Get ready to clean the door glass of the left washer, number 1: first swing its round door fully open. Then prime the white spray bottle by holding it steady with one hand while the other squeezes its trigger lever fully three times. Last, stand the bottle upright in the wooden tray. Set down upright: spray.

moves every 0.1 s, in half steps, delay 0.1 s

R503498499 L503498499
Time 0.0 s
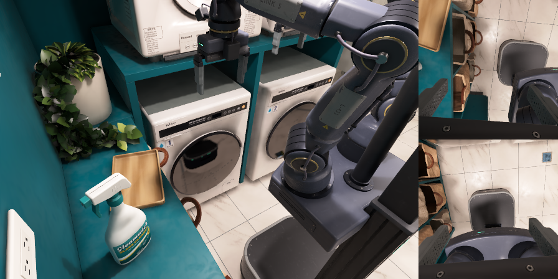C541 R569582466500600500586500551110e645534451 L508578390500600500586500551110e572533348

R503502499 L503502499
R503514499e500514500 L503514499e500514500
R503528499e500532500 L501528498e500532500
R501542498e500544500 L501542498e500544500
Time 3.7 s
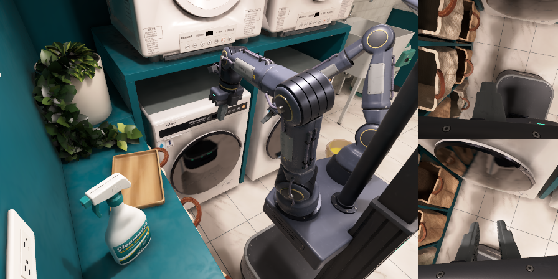C541 R568683494452587513557520580024e647575470 L511634433484599504581510558000e546565357

R490600544531494508500 L508534560503496507500
R487596544535496504500 L505534561503496507500
R486588546538498501500 L504532558504496508500
R486584546542502499500 L507534562504498508500
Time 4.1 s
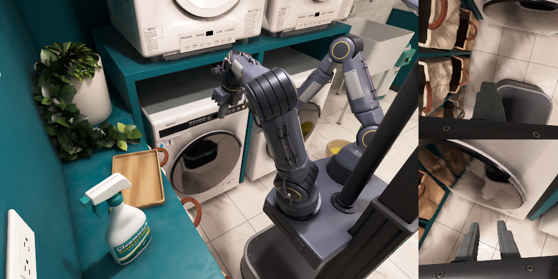C541 R566704503446580527552506585024e621584472 L512641446479598506578513561000e532569366

R487576544542504499500 L508534560503498507500
R486574543541504496500 L506534559503496507500
R486572543541504496500 L506532559503496507500e464530565
R480574544540504498500 L506532559503496507500e467532567
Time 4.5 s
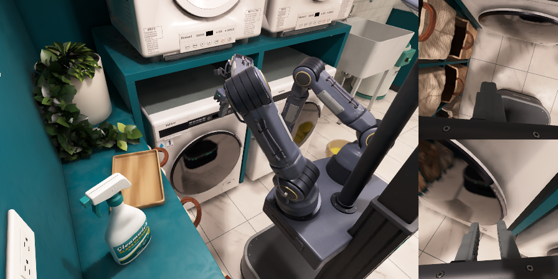C541 R563722513448569550553481583024e591606464 L513649459474596507576516563000e523574379

R474576550536502497500 L508534560503496507500
R468572555528502497500 L508534560504498508500
R465562556520502499500 L506532559504498508500
R465548549 L505528554503496507500
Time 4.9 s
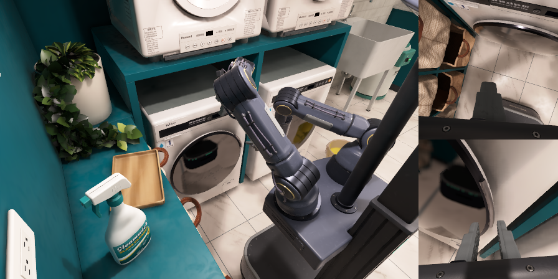C541 R558738524450556566553459574024e578633457 L514657473469595508573519565000e517581394

R470532538 L508524546501498506500
R478520526 L505518532502498504500
R487510516 L504510519
R494504508 L502502508502500501500
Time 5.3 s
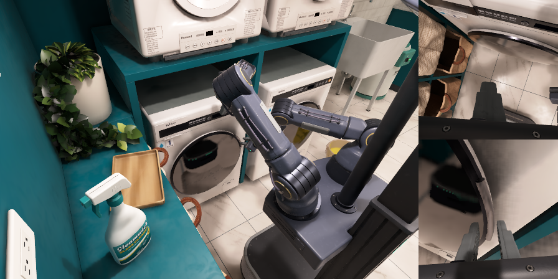C541 R552746532451553569553456572024e578644460 L514662483465593509571521567000e517585404

hold
hold
hold
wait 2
R501496498 L504498498
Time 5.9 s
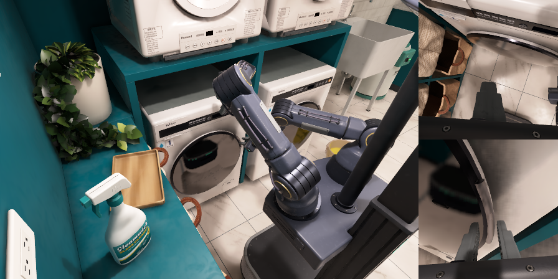C541 R551747534451553569553456572024e578645460 L514663484464593509571520567000e517586406

hold
L504496498
hold
hold
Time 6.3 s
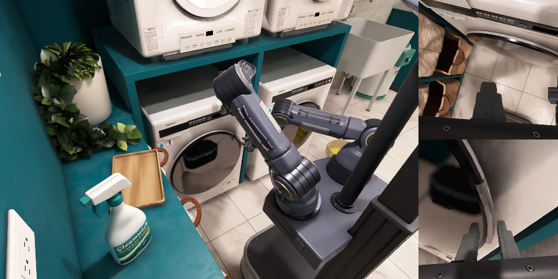C541 R551747533451553569553456572024e578644460 L515662484464593509571520567000e517586405

hold
R501500503
R500502507
R499502509502502501500
R499502509
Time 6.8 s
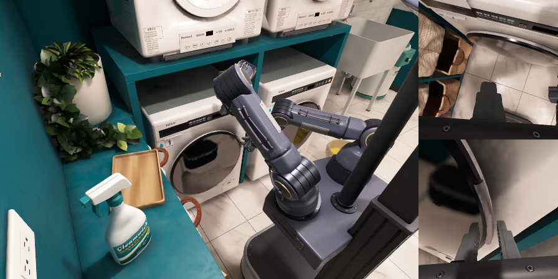C541 R551747534451553569554456572024e578645461 L515662484465593509571520567000e517586405

R497504508
R497506508
R496504507
R496504507
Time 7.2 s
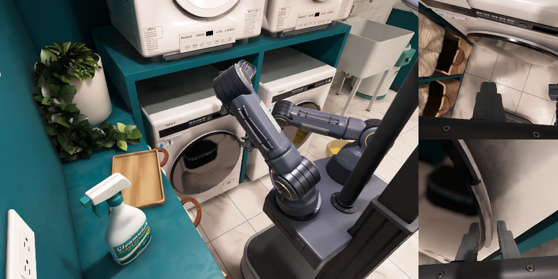C541 R550749536451553570554456571024e579647461 L515662484465593509571520567000e517586405

R497504508
R497504508
R496504507
R497504505
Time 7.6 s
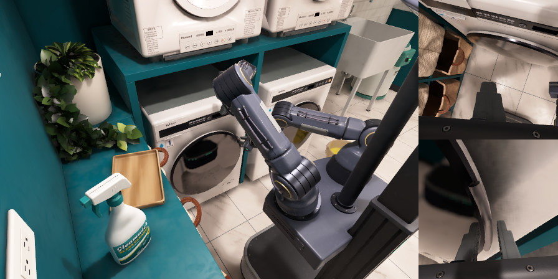C541 R548750538451553570554456571024e579649463 L515662484465593509571520567000e517586405

R496504507
R496504507
R496504507
R501498498
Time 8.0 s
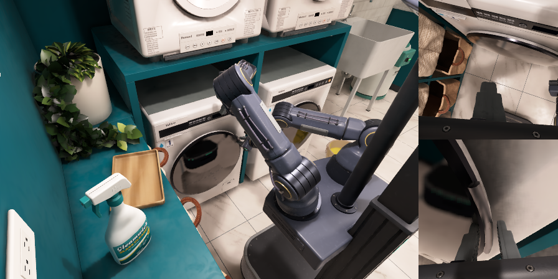C541 R548750539451553570554456571024e580650463 L515662484464593509571520567000e517586405

hold
hold
hold
hold
hold
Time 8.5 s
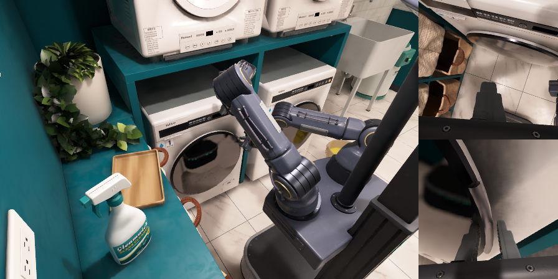C541 R548750539451553570554456571024e580650463 L515662484465593509571520567000e517586405

R502498501500500500476
hold
hold
hold
R498500499500500500500
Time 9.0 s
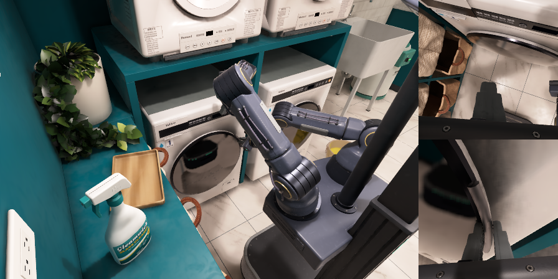C541 R548750539451553569554456572013e580649463 L515662484464593509571520567000e517586405

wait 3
R503500495500502500500 L505508503
R505500489500504500500 L508518510503498499500
R512500474500506500500 L512538522504496501500
R521500458500510500500 L516554530506494502500
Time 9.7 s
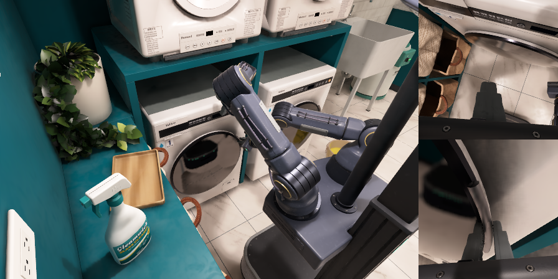C541 R548750539452553570555456571013e579649462 L515665486465593510570519568000e517586407

R528500440500514500500 L522572539509492501500
R533500428498516499500 L524578543510492499500
R528500430498516499500 L524586547510490499500e503554564
R527500424498518499500 L523582549509490501500e506558564
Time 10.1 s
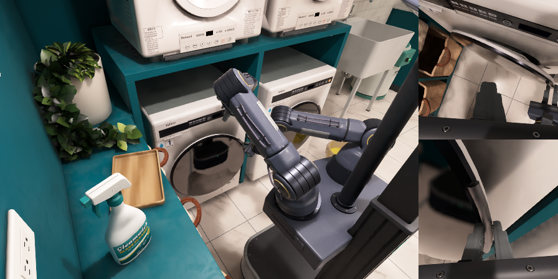C541 R555750525462552576564455563013e574647450 L520684496464592513565515574000e518596421

R526500418500518500500 L525582548511492502500
R523500419500518500500 L525582546511492502500
R518500426498516499500 L521586541509492501500
R513500437497514501500 L517588536507494500500
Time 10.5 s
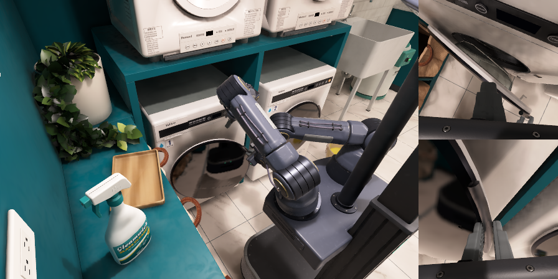C541 R560750510473552581572455553013e571646438 L525700505462591516561511579000e521605431

R508500455499508502500 L512590525506496499500e509564540
R504500472500504500500 L508588513504498501500e505564532
R502500487 L504578505
R502500494 L503562502
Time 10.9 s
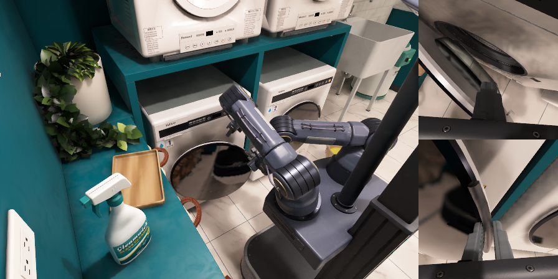C541 R561750502478552582575455548013e570645431 L527719509461590518558509581000e524618440

L501540498
L501524498
L501508498
L501502498
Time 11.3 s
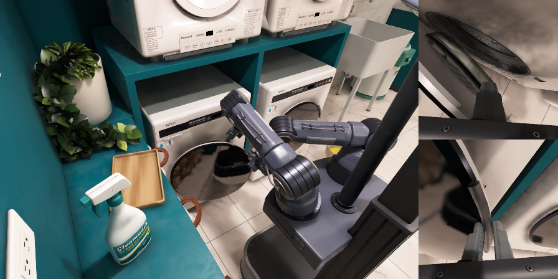C541 R561750501478552582576455548013e570645431 L527727509461590519559509581000e525625443

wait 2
R501500498500498500540
R501500498500498500540
R501500498500498500540
R500500500500498500540
R500498500500498500540
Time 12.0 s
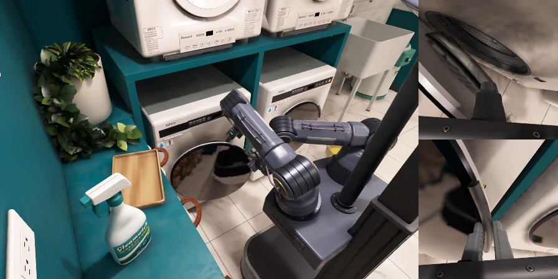C541 R561751501478553582575455548017e570645431 L527728509461590519559509581000e525625443

R500496500500500500540
R501498498500500500534
hold
hold
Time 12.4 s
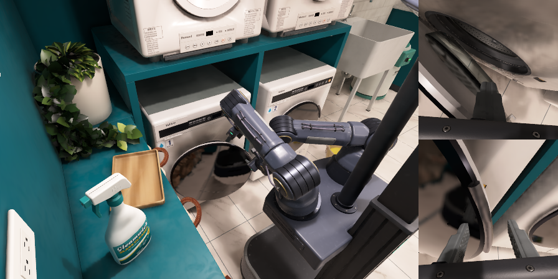C541 R561750501478553582575455549053e570645431 L527728509461590519559509581000e525625443

hold
hold
hold
R507498500
R518498502
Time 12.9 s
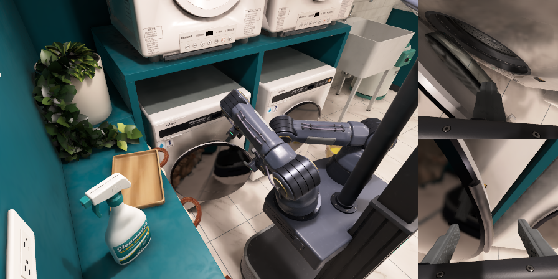C541 R561751501478553582575455549080e570645431 L527728509461590519559509581000e525625443

R539496507
R564496509
R573486517497500508500 L503500495
R566468527494502520500 L504500486498500499500
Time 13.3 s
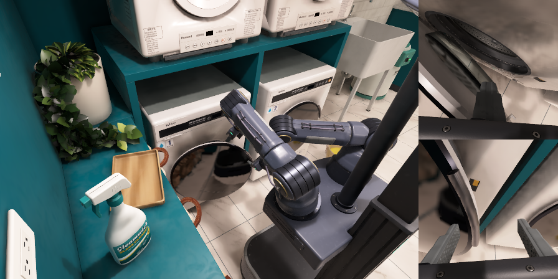C541 R569750502478553582575455549080e571645432 L527728509461590519559508581000e525625443

R544454532490504529500 L508498469497498498500
R525450531487504534500 L512498450495496497500
R508438532487500537500 L515498431492496497500e482480481
R499426526490494537500 L516498415486494496500
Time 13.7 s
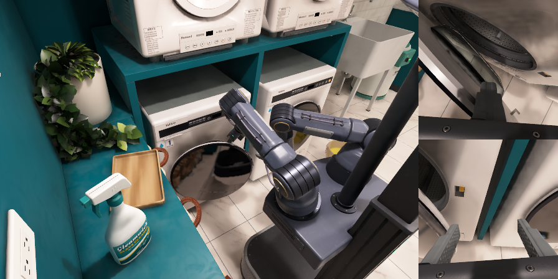C541 R579742509469553579583474550080e573638446 L528728503463591516558509581000e524622441

R493410517491486535500e530430552 L513498408484494494500
R487398506494476530500 L508498405483494496500
R482394495499470523500 L503500406483494496500
R479394488502466518500 L496500408484492499500
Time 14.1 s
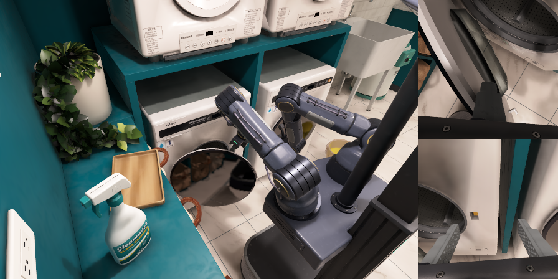C541 R578723513449549571581499559080e580623457 L531728484465594505555516582000e520617436

R476392482504464515500e534428503 L492500408484492499500
R476396479506462513500e531432494 L488498410486494500500e477488473
R475392476507462514500e536430493 L480498407487494501500
R476394474507462514500e542430492 L476498410488494504500
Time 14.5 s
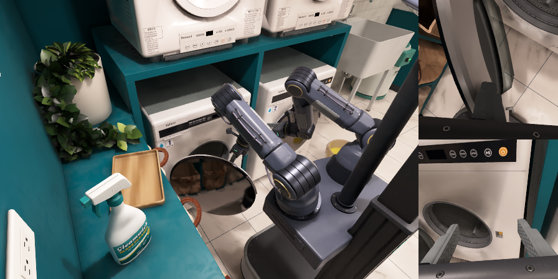C541 R573701509428540556563505578080e587607458 L529728465466594493551525582000e516613431

R478396476507462512500e543432486 L472498416488494504500
R479396477507462512500e546434485 L466500417488492504500
R479394474507462514500e549436484 L460500416489492505500
R479398474506464513500e550444483 L457498421493494507500
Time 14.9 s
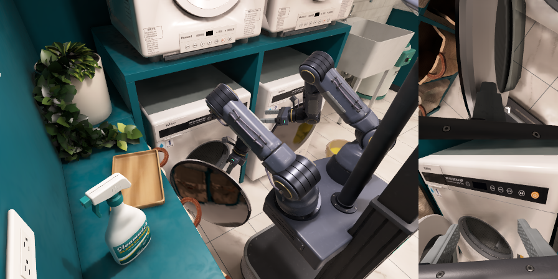C541 R568678504411530535539506592080e597592455 L522728446464592483546533582000e511610425

R481394475507462512500e550446478 L451498422492494509500
R483396474507462512500e549452480 L448498427493494510500
R483402474507466512500e547460481 L446500433495494511500
R486412478507470512500e539470485 L446500437495494511500
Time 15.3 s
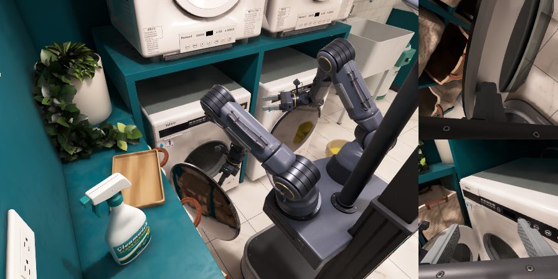C541 R564656499403521510511504599080e608580450 L512728430460589477540540582000e507608418

R489430483505476511500 L449498447496494509500
R493452488503482507500 L453498454498494511500
R497476491501490503500 L462498467499496509500
R501490496 L467498473498496506500
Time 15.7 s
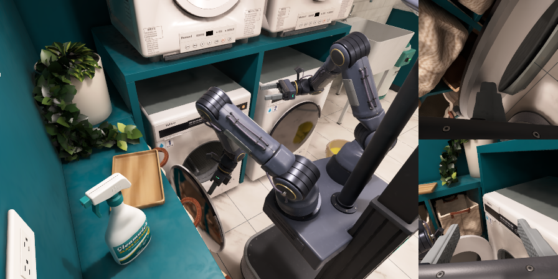C541 R561641495401514492492501600080e615574447 L500728418454584472533545583000e504607412

L476498482499496504500
L486498488
L493500493501500503500
hold
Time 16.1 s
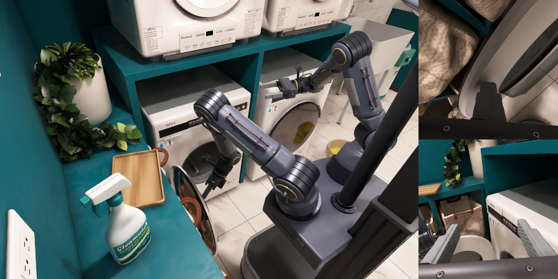C541 R561640495401514492492501600080e615574447 L495728414452583471530546583000e503607410

hold
hold
L501496498
L496494495499500502500
L492496494498498503500
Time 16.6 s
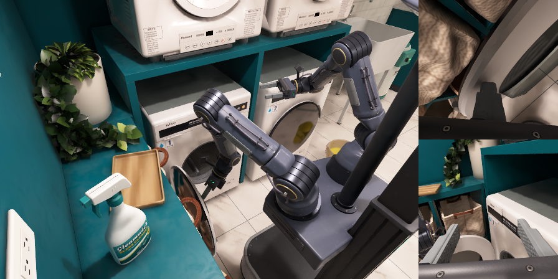C541 R561640495401514492492501600080e615574447 L495728414452583471530546583000e503607410

L490496493
L492498494501500503500
L493498493
L493498493
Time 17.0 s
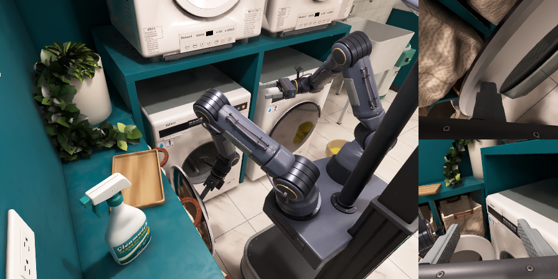C541 R561640495401514492492501600080e615574447 L493728413451582470528548583000e502607410

L491498492
L501498498
hold
hold
